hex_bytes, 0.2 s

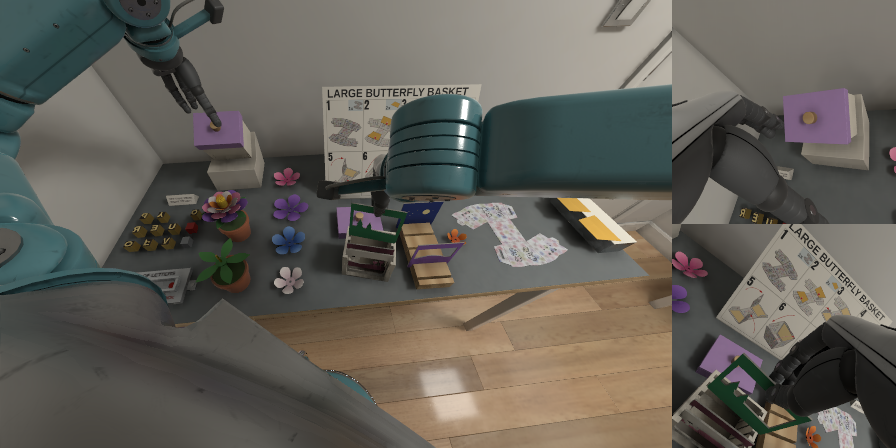R 76 299 267, 0 100 5, 14 -5 99, 0, tips 15 40 124, 21 53 125, 4 52 125. L -274 224 461, 14 99 6, 72 -6 -69, 96, tips 15 12 123, 21 -106 124, 4 -106 125. Base. Camera 509, 0 79 61, 100 0 0

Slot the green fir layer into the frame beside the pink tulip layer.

7FF8008357FF80576EFFF800800800800800800800800800800800800800800800000800800800800800800800800800800800800
